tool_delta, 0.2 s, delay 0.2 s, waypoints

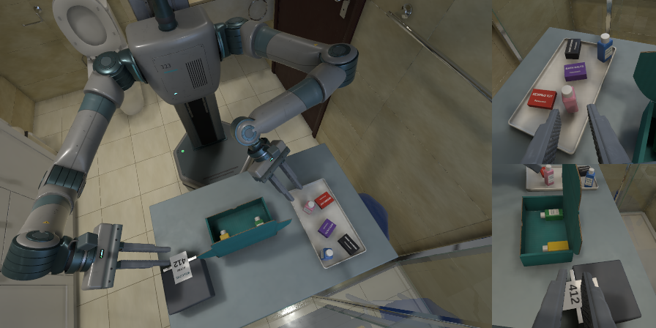R -247 625 69, 67 74 6, 9 0 -100, 20. L 113 694 265, 56 72 -41, -63 4 -78, 37. Base. Camera 797, -5 88 47, 100 6 0

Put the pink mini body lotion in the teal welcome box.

R500500501500500500500 L502491503501500494500 B500500500
